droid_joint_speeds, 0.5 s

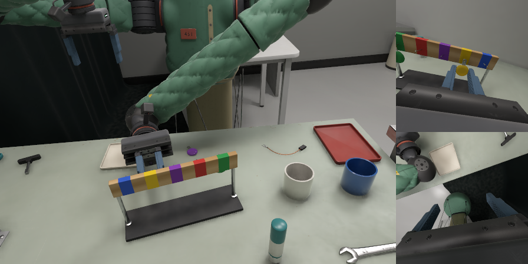R joints 113 57 -91 123 -69 98 -113, 598 -226 246, 0 0 -100, 0 -100 0, 110. L joints 108 9 -126 100 25 -95 -55, 889 -38 89, 94 32 -10, 32 -95 0, 27. Torso joints 537. Camera 1278 123 475, -81 -12 -57, -8 99 -9

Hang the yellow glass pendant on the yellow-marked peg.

[0.00, 0.00, 0.00, 0.00, 0.00, 0.00, 0.00, 0.00, -0.01, 0.00, 0.00, -0.02, -0.01, 0.02, 0.00, 0.62, 0.000]
